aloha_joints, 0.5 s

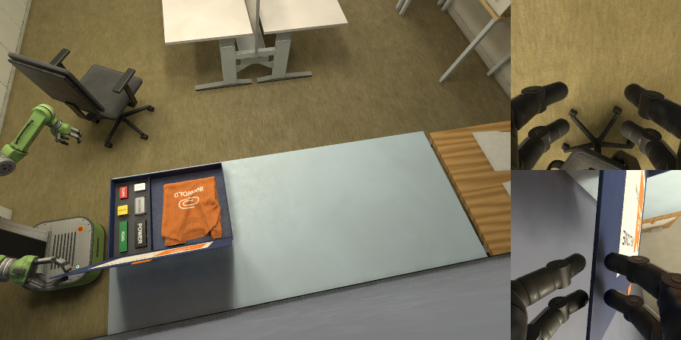R joints 12 6 36 115 142 109 65, 606 -325 409, 89 -25 -37, 32 94 14, 15, tips 18 -16 146, 18 15 146, -18 15 146, -18 -15 146. L joints 44 -15 61 64 55 -142 12, 370 476 66, 0 0 -100, -100 -2 0, 47, tips 18 32 147, 18 -32 147, -18 -32 146, -18 31 146. Torso joints 675. Base. Camera 1227 -516 1459, 9 41 -91, 98 -17 2
[0.767, -0.268, 1.071, 1.114, 0.962, -2.472, 0.212, 0.38, 0.018, 0.032, 0.147, 0.018, -0.032, 0.147, -0.018, -0.032, 0.146, -0.018, 0.031, 0.146, 0.216, 0.107, 0.636, 2.013, 2.479, 1.900, 1.134, 0.12, 0.018, -0.016, 0.146, 0.018, 0.015, 0.146, -0.018, 0.015, 0.146, -0.018, -0.015, 0.146, 0.675, 0.000, 0.000, 0.000]

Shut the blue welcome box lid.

[0.767, -0.268, 1.071, 1.114, 0.963, -2.473, 0.212, 0.37, 0.018, 0.031, 0.146, 0.018, -0.032, 0.146, -0.018, -0.032, 0.146, -0.018, 0.032, 0.146, 0.215, 0.111, 0.633, 2.009, 2.482, 1.894, 1.137, 0.10, 0.018, -0.014, 0.147, 0.018, 0.014, 0.146, -0.018, 0.014, 0.146, -0.018, -0.015, 0.146, 0.675, 0.000, 0.000, 0.000]
